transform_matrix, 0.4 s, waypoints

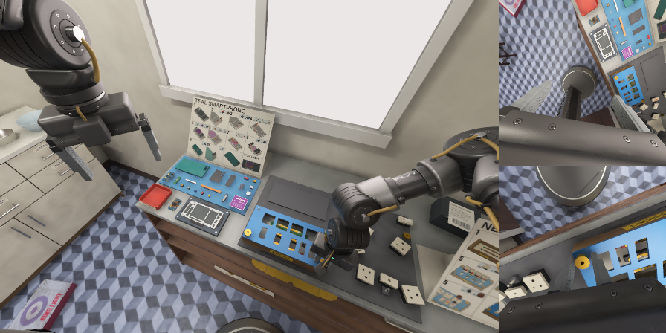R 356 -214 875, 0 0 -100, 47 88 0, 31. L 380 259 1267, 0 0 -100, 48 -88 0, 110. Base. Camera 130 5 1535, 69 4 -72, 6 -100 0
right matrix: -0.880 0.474 0.002 0.356 0.474 0.880 -0.001 -0.214 -0.002 0.000 -1.000 0.875; gripper: 0.031
left matrix: 0.878 0.478 -0.002 0.380 0.478 -0.878 -0.001 0.259 -0.003 0.000 -1.000 1.267; gripper: 0.110
base: 0.000 0.000 0.000

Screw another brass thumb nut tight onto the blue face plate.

right matrix: -0.947 0.323 0.002 0.356 0.323 0.947 -0.001 -0.215 -0.002 0.000 -1.000 0.875; gripper: 0.015
left matrix: 0.879 0.476 -0.003 0.380 0.476 -0.879 0.002 0.258 -0.001 -0.003 -1.000 1.267
base: 0.000 0.000 0.001
